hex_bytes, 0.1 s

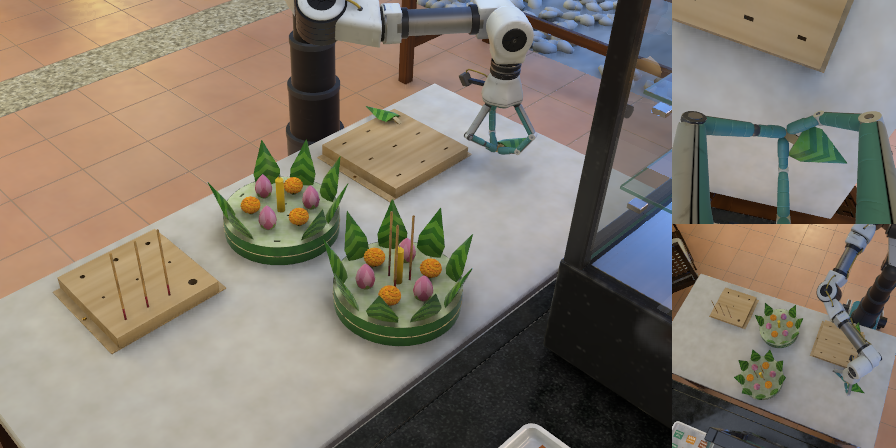R 326 1003 1486, 0 100 -1, 86 1 50, 5, tips 0 -4 166, 10 5 167, -11 5 167. Base. Camera 1056, -1 62 78, 100 1 0

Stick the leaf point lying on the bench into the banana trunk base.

8457BF7E17FC80A620FFF800800800800800800800800800800800800
